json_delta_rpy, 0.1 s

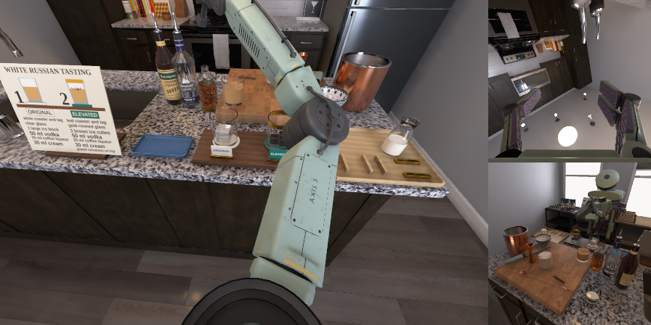R 998 246 395, 79 61 3, -60 76 23, 98. Base. Head 5 45. Camera 237 7 427, 71 6 -71, 9 -100 0

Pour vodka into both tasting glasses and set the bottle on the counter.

{"arm": {"position": {"x": -7.0, "y": 0.6, "z": -23.1}, "rotation": {"roll": -5.6, "pitch": 2.8, "yaw": 0.8}}}
